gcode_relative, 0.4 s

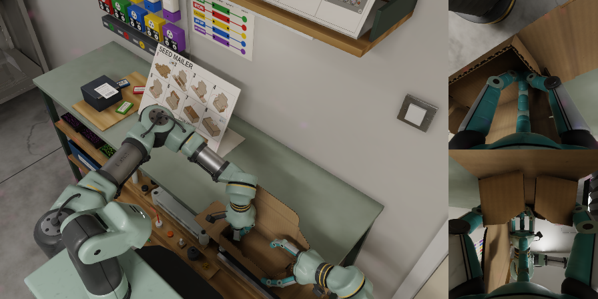R 464 -64 71, 0 90 -44, -87 22 45, 103, tips 0 -66 147, 67 44 145, -28 16 145. L 468 82 18, 0 0 -100, 1 100 0, 0, tips 0 6 146, 6 -3 146, -5 -3 146. Base. Camera -66 -347 1106, 51 47 -72, 68 -73 0

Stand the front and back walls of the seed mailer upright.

T1 G91 G1 X0.0 Y-0.3 Z-8.9 A0.0 B0.0 C0.0 S99.4
T1 M100 (thumb) 0.0 -15.1 1.7
T1 M100 (index) 18.2 10.0 -1.6
T1 M100 (middle) -16.6 10.2 3.1
T2 G91 G1 X0.0 Y0.0 Z0.0 A0.1 B-0.1 C-0.1 S17.7
T2 M100 (thumb) 0.0 0.2 1.1
